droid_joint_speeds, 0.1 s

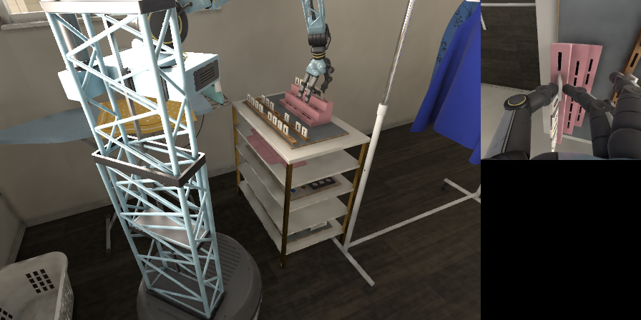R joints 34 65 19 79 -37 31 -134, 824 -330 167, 16 -10 -98, -72 67 -19, 6, tips 0 -16 175, 30 96 175, 0 13 177, -30 100 175. Torso joints 757. Base. Camera -605 -570 709, 73 37 -57, 43 -90 -4

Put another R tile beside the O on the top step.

[0.00, -0.11, 0.00, 0.08, 0.05, 0.02, -0.02, 0.96, 0.000, 0.000, 0.000, 0.000, 0.000, 0.000, 0.000, 0.000, 0.000, 0.000, 0.000, 0.000, -0.003, 0.000, 0.000, 0.00]
